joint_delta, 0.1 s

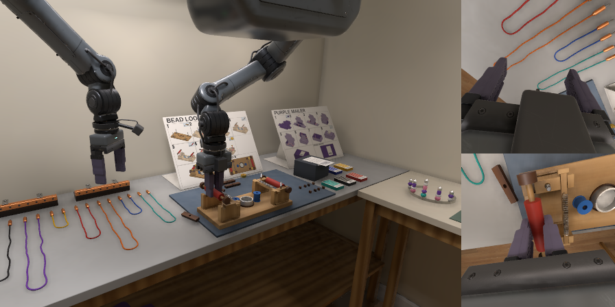R joints 55 11 -112 99 -67 -38 -3, 232 -14 102, 0 0 -100, 1 -100 0, 21. L joints 86 38 -132 104 -47 -13 -162, 390 239 160, 0 0 -100, 72 -70 0, 94. Torso joints 776. Base. Camera -459 417 457, 78 -56 -28, -57 -82 2

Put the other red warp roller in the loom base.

R496498497494507499494495 B500500500
